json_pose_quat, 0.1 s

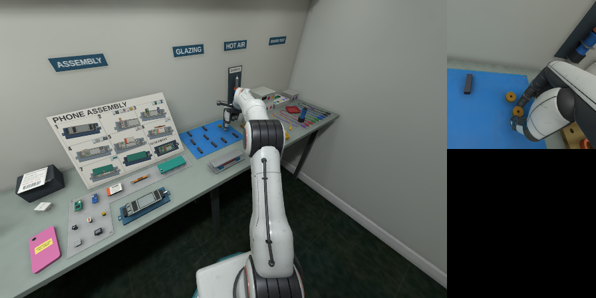R 861 -132 21, 4 21 -98, 98 -19 0, 9, tips 22 45 176, 22 87 177, 9 64 89, -14 60 80, -31 59 72. Camera 23 131 580, 73 -22 -65, -29 -96 0
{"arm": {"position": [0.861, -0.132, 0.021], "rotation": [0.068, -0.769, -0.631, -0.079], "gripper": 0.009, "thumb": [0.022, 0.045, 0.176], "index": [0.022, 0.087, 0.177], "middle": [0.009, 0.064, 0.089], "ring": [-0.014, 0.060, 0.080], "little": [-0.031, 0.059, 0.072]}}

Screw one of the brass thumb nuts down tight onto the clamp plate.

{"arm": {"position": [0.861, -0.132, 0.020], "gripper": 0.000, "thumb": [0.021, 0.048, 0.176], "index": [0.022, 0.085, 0.177], "middle": [0.009, 0.063, 0.092], "ring": [-0.014, 0.060, 0.081], "little": [-0.030, 0.059, 0.074]}}
